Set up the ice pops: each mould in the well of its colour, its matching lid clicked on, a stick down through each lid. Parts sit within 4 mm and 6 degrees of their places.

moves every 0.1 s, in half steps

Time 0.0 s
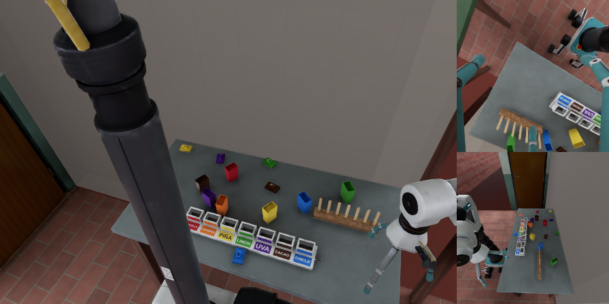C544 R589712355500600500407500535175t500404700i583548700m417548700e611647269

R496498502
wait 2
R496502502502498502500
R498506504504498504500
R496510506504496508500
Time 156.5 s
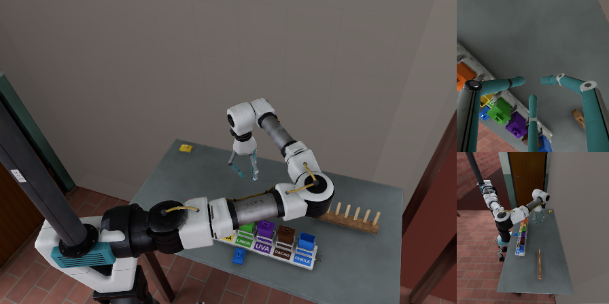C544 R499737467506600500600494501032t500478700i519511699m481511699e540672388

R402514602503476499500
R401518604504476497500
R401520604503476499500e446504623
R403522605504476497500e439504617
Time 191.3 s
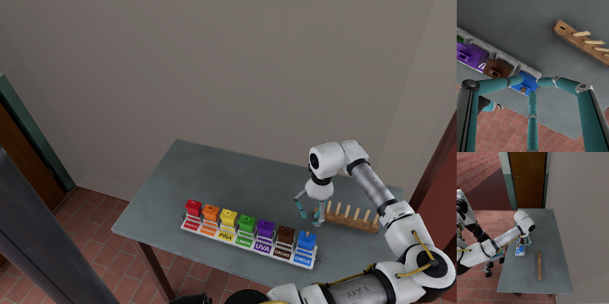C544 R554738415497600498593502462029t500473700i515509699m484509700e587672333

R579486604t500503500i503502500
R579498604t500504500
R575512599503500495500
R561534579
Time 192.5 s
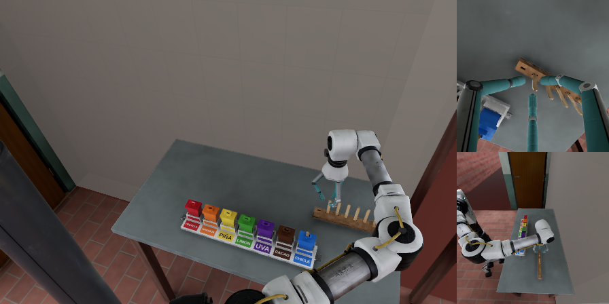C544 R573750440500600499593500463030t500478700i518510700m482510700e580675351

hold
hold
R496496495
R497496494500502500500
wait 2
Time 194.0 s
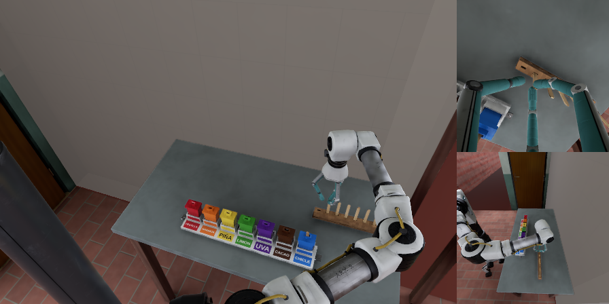C544 R573750439500600499592500462011t500478700i507503699m494502699e581675350

Ri493496498m505498498
Ri491496497m507499497
Ri490497497m510499497
Ri489498496m512500496
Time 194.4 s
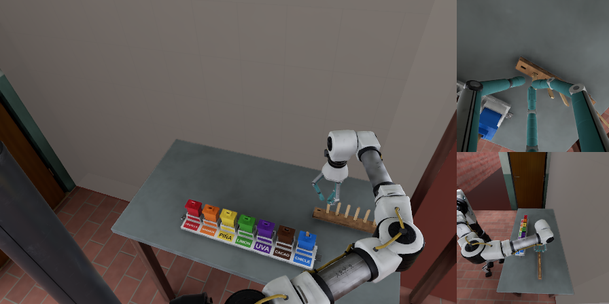C544 R573750439500600499592500462009t500478700i505501699m495501698e581675350

Ri488499496m513501496
Ri488500496
hold
R497488496
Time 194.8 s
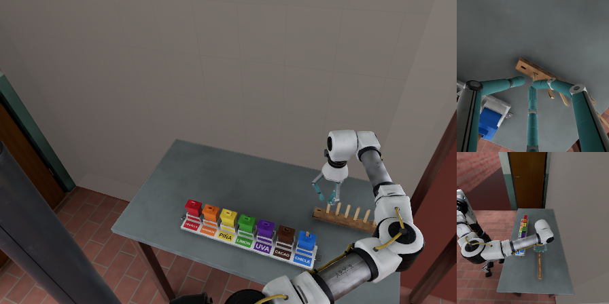C544 R573750439500600499592500462009t500478700i505503699m495502698e581675350

R497470496
R495444497
R491418495
R474404484
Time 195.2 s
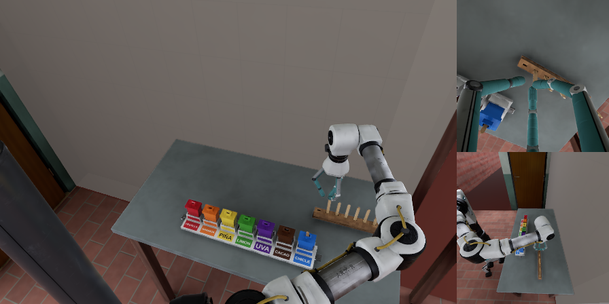C544 R573741439500600500592500462009t500478700i505503699m495502698e581673350

R448402466502500501500
R423412449
R406424438501498503500
R397434433
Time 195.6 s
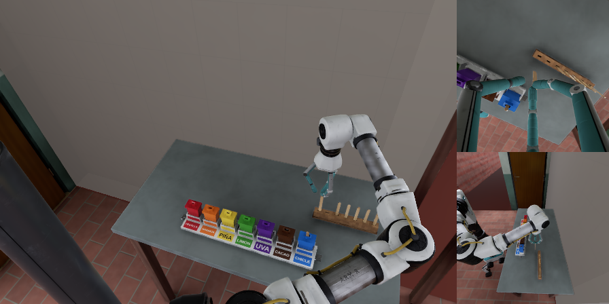C544 R561727432499600501593501462009t500478700i505503699m495502698e582670346

R394442431
R392448431498500504500
R388456429500500504500
R394468431e506492488
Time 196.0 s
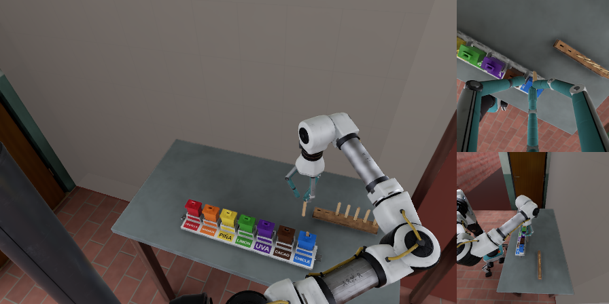C544 R543720421498600501593502463009t500478700i505503699m495502698e583669344

R401480435e506494489
R419494447500500504500e505498491
R440510460e506504489
R463516476e506506489
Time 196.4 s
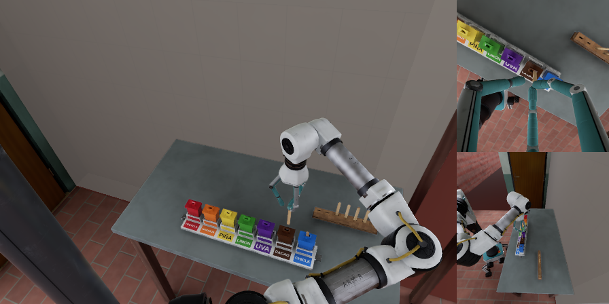C544 R531719413496600502593504463009t500478700i505503699m495502698e584668343

Re505504491
hold
hold
hold
R497508496499492497500
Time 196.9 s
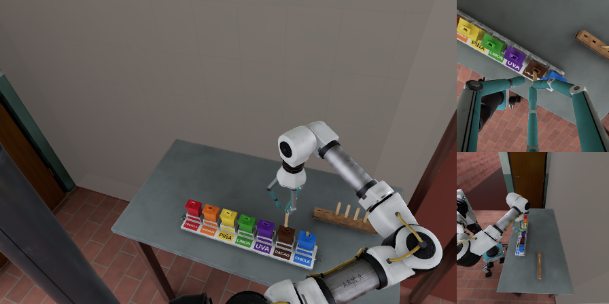C544 R529720412496600501593504463009t500478700i505503699m495502698e584669342

R497520496500488496500
R496530498500488496500
R496532498
R497534496
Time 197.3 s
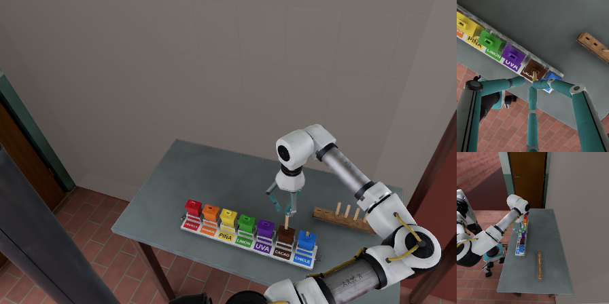C544 R529725412498600501595503468009t500478700i505503699m495502698e584669343

R497538496
R499548497
R498560499
R498568499
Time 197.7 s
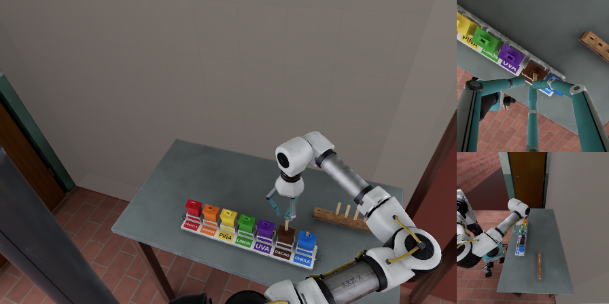C544 R529732412498600501595503468009t500478700i505503699m495502698e584671342

R499570497
R497562496
R497552496
R499534497
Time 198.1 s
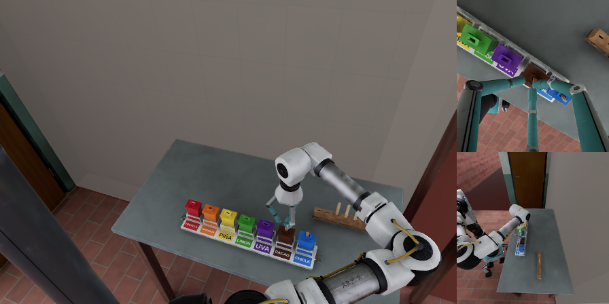C544 R529742412498600501595502468009t500478700i505503699m495502698e585673341

hold
hold
hold
hold
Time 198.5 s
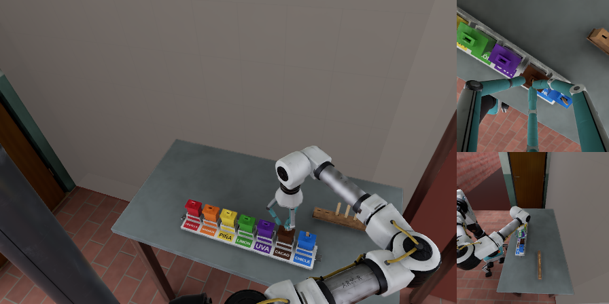C544 R529744412498600501595502468009t500478700i505503699m495502698e585674341

R496504498
R496508500
hold
R498504499
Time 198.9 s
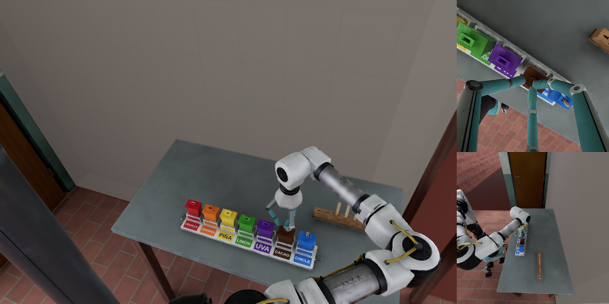C544 R529745412498600501595503468009t500478700i505503699m495502698e585674341

hold
R499500497
hold
hold
R497504496
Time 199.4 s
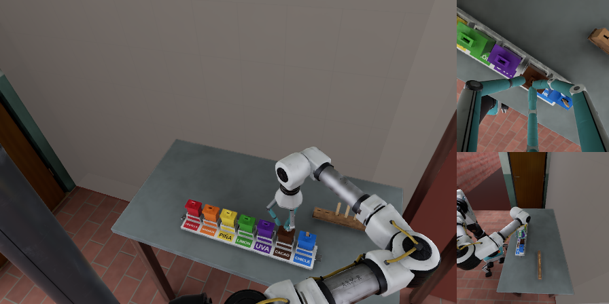C544 R529746412498600501595503468009t500478700i505503699m495502698e585674341

R498508495
hold
hold
hold
hold
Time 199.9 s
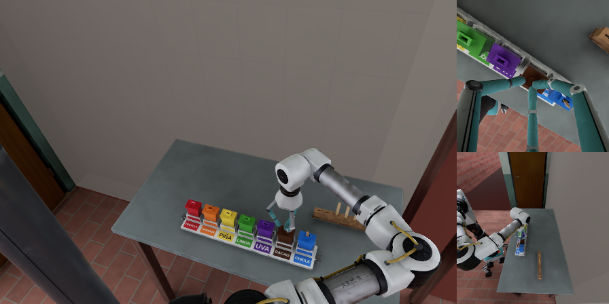C544 R529747412498600501595503468009t500478700i505503699m495502698e585674340

R496502498
R496504498
hold
R498504499
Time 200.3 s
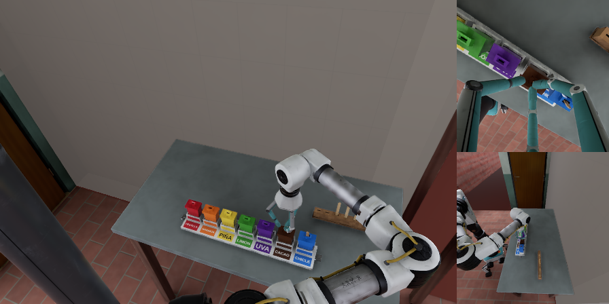C544 R529747412498600501595502468009t500478700i505503699m495502698e585674340

R498504499
R499504497
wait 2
Ri494499498m505500498
R498498499i499500500m500500501
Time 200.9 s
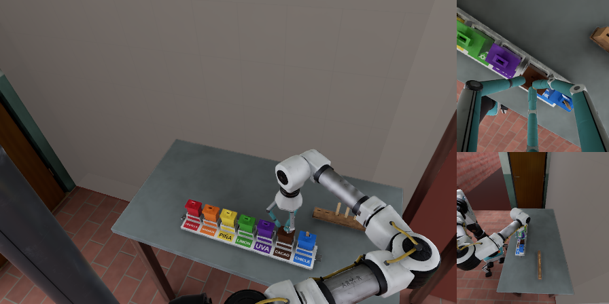C544 R529748412498600501595503468010t500478700i506503699m495502698e585674340

R496482498t500499500i501501500m499501500
R500460500t500498500i501501500m499501500
R520440508t500497500i502502500m499502499
R546434519501502498500t500497500i502502500m498502500
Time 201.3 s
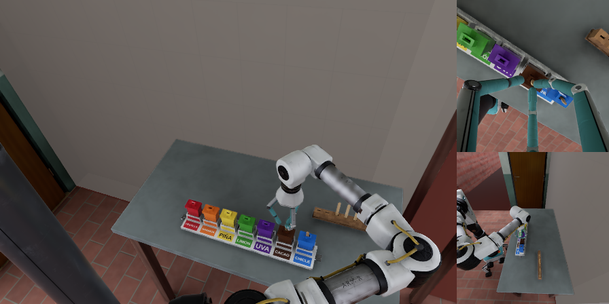C544 R531742413498600501595502468015t500475700i508504699m493504698e585674340

R578448536t500496500i510506500m490506501
R601466548499504497500t500499500i510506500m489506501
R616484553499504497500t500502500m492505501e503494495
R624494557499504497500t500504499e500494500
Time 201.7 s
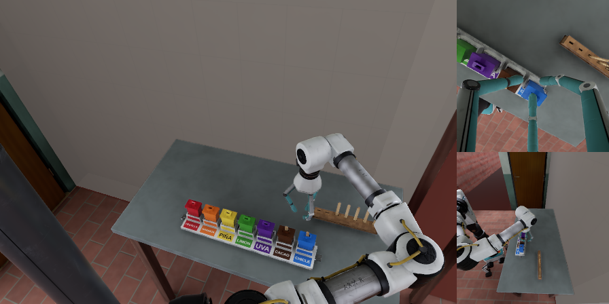C544 R547737420498600501594502466031t500475700i518510699m483510699e585672339

R624500555t500504499m499501500e498494508
R624506555499504497500t500503500
R622512556502504496500
R618518554502504496500
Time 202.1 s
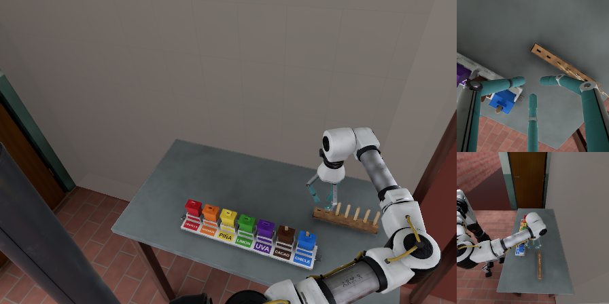C544 R568739430499600500593501464029t500478700i518510699m482510699e584672342

R602530546502504496500
R579540534
R546548519
R520546508
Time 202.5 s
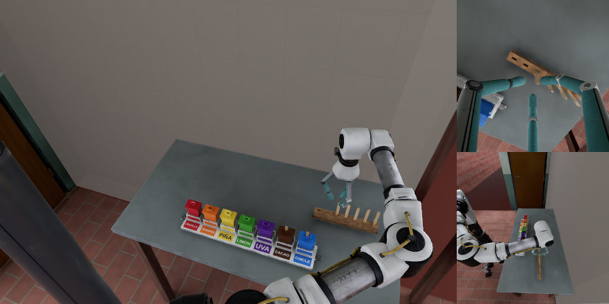C544 R581746436500600500593500463029t500479700i518510699m482510699e583673346

R504536500
R498522499501500498500
hold
hold
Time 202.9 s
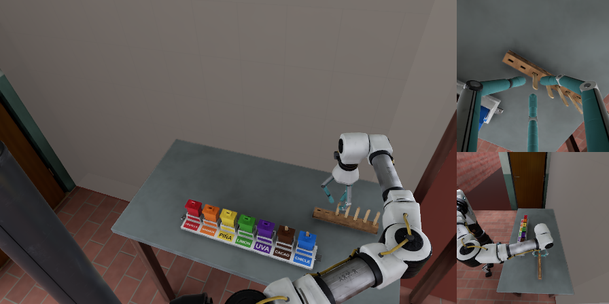C544 R581750436500600500593500463029t500479700i518510699m482510699e582675346

hold
R497498496
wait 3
Ri496498501m504497501
Ri495497501m506497500
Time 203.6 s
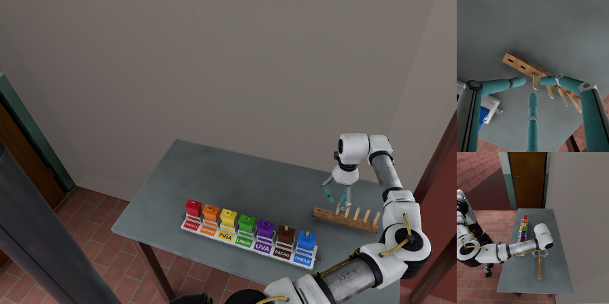C544 R581750436500600500593500463026t500479700i516509700m484509700e583675346

Ri494497500m506496500
Ri493496499m507496499
Ri493496499m507496499
Ri493496499m507496499
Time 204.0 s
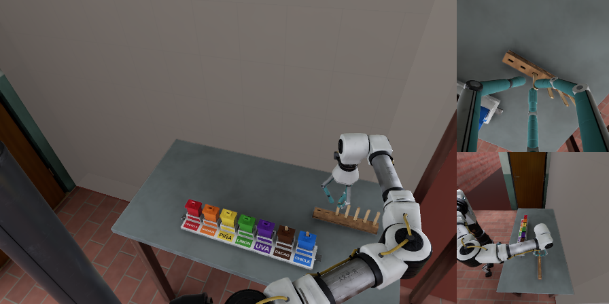C544 R581750436500600500593500463013t500479700i508505699m493504699e583675346

Ri494496499m505497499
Ri495497499m505498499
Ri492496497m507497497
Ri490496496m510497496
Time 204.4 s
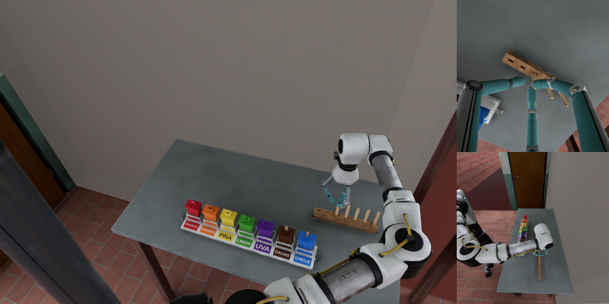C544 R581750436500600500593500463009t500479700i506501699m494501699e583675346

Ri489497496m511498496
Ri488499496m512500496
Ri488500496m513501496
Ri487501496m513502496
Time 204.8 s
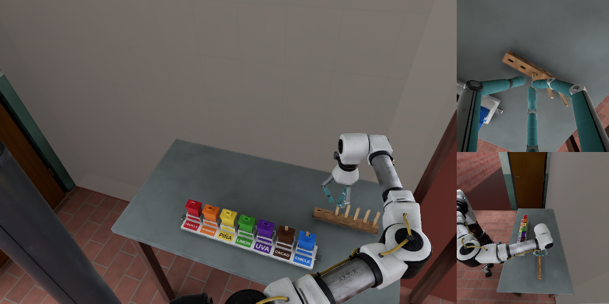C544 R581750436500600500593500463009t500479700i505502699m495502698e583675346

R498486499
R497468496
R491440495
R481414493
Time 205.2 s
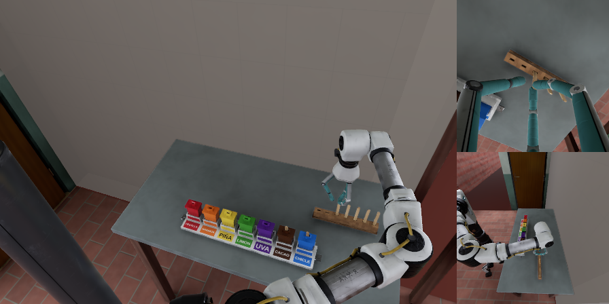C544 R581745436500600500593500463009t500479700i505503699m495503699e583674346

R456402489
R422406480
R393422472501500503500
R375434467e504482497
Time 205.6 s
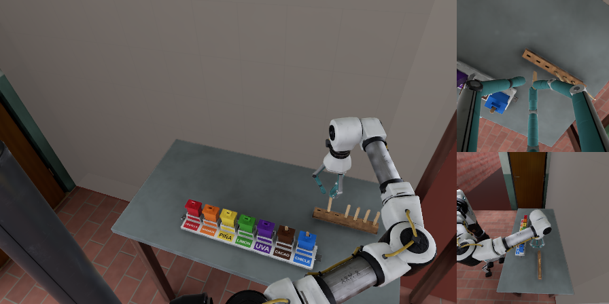C544 R569731433500600501593500463009t500479700i505503699m495503699e583671345

R367444465e498486499
R364450463
R361456464498500504500
R361460464500500504500
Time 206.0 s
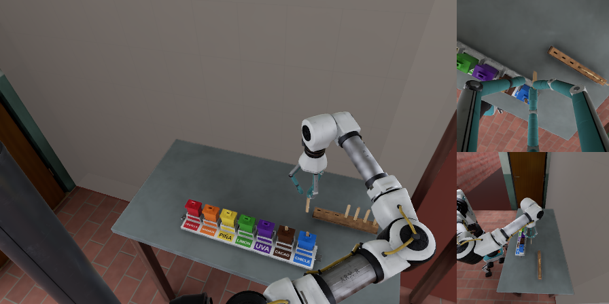C544 R547723428499600501593501463009t500479700i505503699m495503699e582669346

R361464464
R361470464
R365476464500498504500
R373486466e481494537
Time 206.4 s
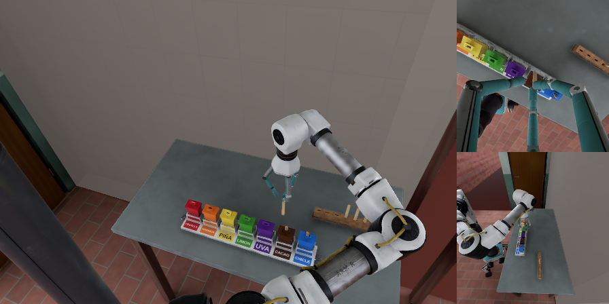C544 R525718423498600502593503463009t500479700i505503699m495503699e579668352

R395498473500500504500e484496530
R423510478
R451516486
R475512492
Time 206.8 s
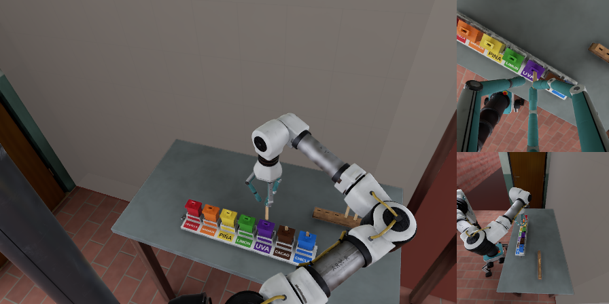C544 R512720420496600502593504463009t500479700i505503699m495503699e577667357

R489506494501500503500
hold
hold
hold
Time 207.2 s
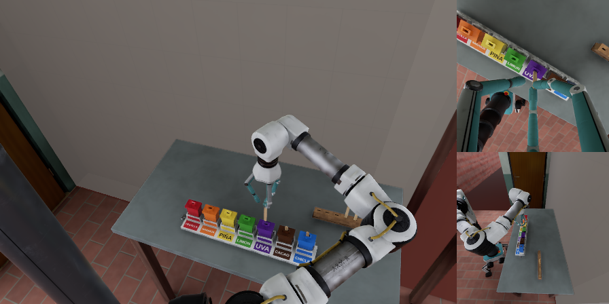C544 R512721419495600502593505463009t500479700i505503699m495503699e577668357

R497508501496496498500
R497518501496494495500
R497528501
R497530501
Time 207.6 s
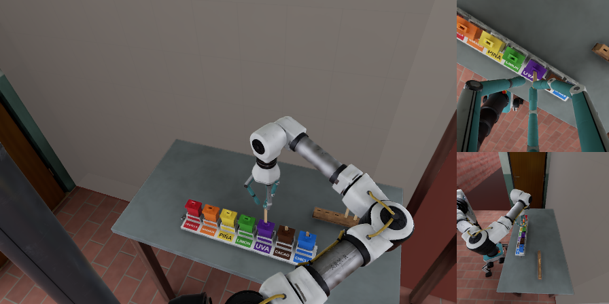C544 R512724420497600500594503465009t500479700i505503699m495503699e576668358

R498534499
R499538497
R497550496
R497562496
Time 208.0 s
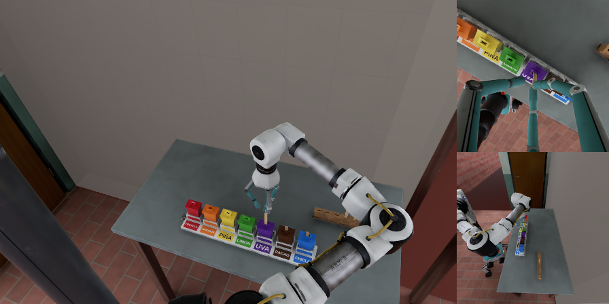C544 R512731420497600500594503466009t500479700i505503699m495503699e576670358

R497570496
R499570497
R499562497
R498552499
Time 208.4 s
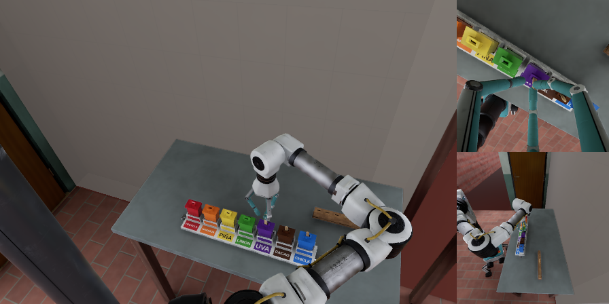C544 R512741420497600500594503466009t500479700i505503699m495503699e577674357

R499534497
hold
R497506496
hold
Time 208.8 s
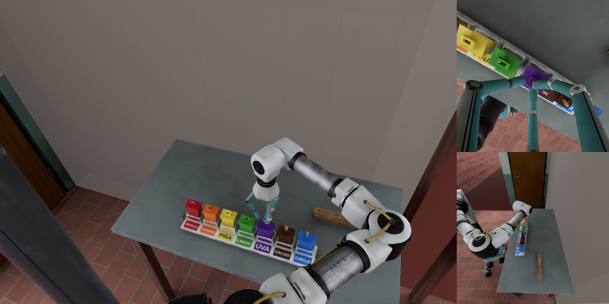C544 R512744420497600500594503466009t500479700i505503699m495503699e577675357

hold
hold
R498506499
R498514499
R499516497
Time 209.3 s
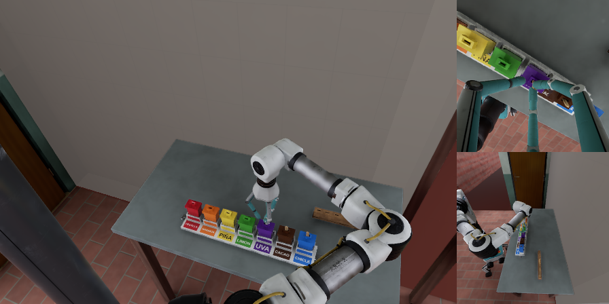C544 R512745420497600500594503466009t500479700i505503699m495503699e577675357

R498514499
R498510499
R496508498
hold
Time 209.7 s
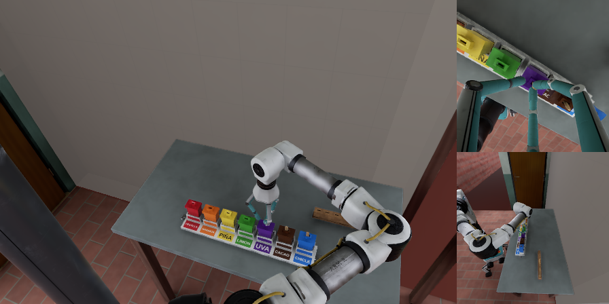C544 R512748420497600500594503466009t500479700i505503699m495503699e577676357

R497504496
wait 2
Ri490499497m510500497
R498498499i497500499m503500499
R498482499t500499500i501500500m499500500
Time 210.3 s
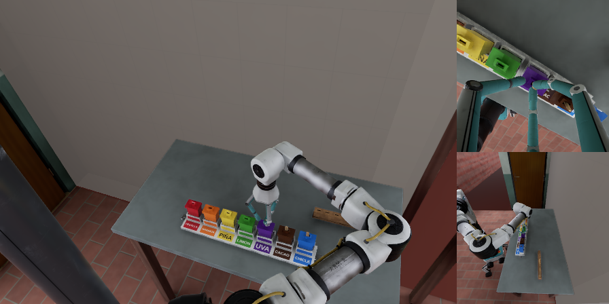C544 R512748420497600500594503466010t500479700i505503699m495503699e577676357

R503462499t500498500i501501500m499501500e502486496
R521442502t500497500i501501500m499501500e511478483
R551434506t500497500i502501500m498502500
R585442510t500496500i509505500m490506500
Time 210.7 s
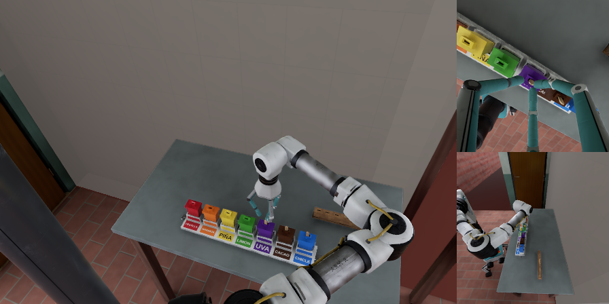C544 R515741420497600500594503466015t500475700i507504699m493504699e578673356

R611456517501502498500t500498500i511506500m489506500
R627472520t500501500m492505501
R633482521t500503500m496502501
R635488522499500497500t500504500
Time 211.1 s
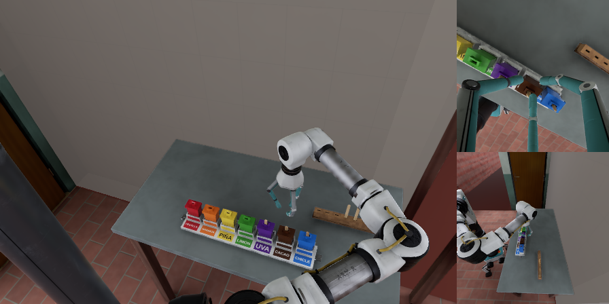C544 R534736424497600500594503465031t500475700i518510699m482511700e582672348

R636492521t500504500
R633496521500502496500t500502500
R634500520
R634502520
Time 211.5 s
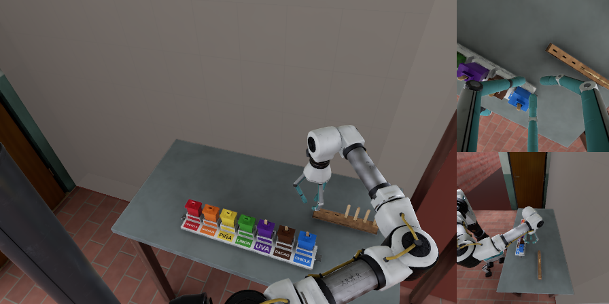C544 R556735427498600500593501464030t500478700i518510699m482511700e584672343

R636506521e505494491
R633514521502502496500
R627522520
R604540516
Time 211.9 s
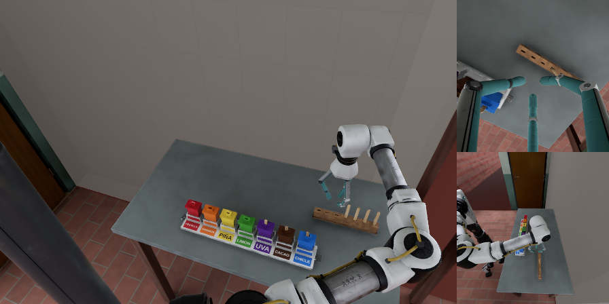C544 R579737431499600500593501463030t500478700i518510699m482511700e584671342

R576552510
R542558506
R518552500
R504538497
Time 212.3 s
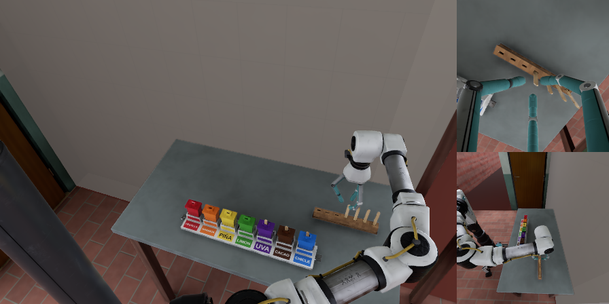C544 R589747433500600500593500463030t500478700i518510699m482511700e584673343

R499522497
R497510496
hold
hold
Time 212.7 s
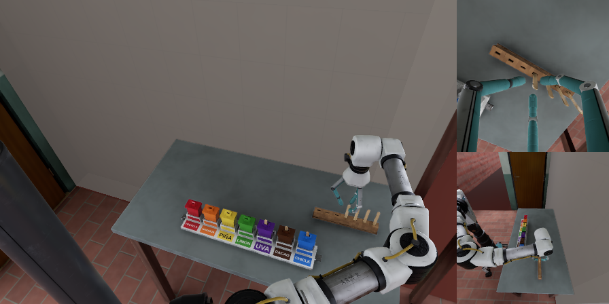C544 R589750433500600500593500463030t500478700i518510699m482511700e584674343

hold
Ri496498501m505497501
Ri495497500m506497500
Ri494497500m507496499
Ri493496499m508496498
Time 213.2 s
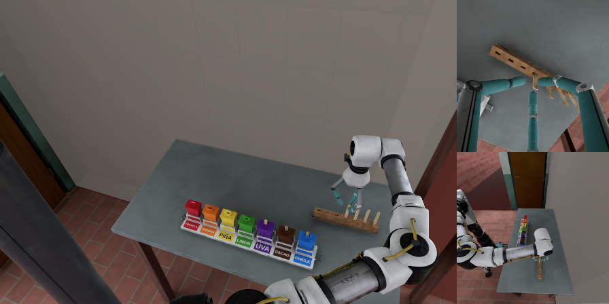C544 R589750433500600501593500463022t500478700i513508700m487507700e584674343

Ri493496499m507496499
Ri493496499m507496499
Ri494496499m505497499
Ri494497499m505497499
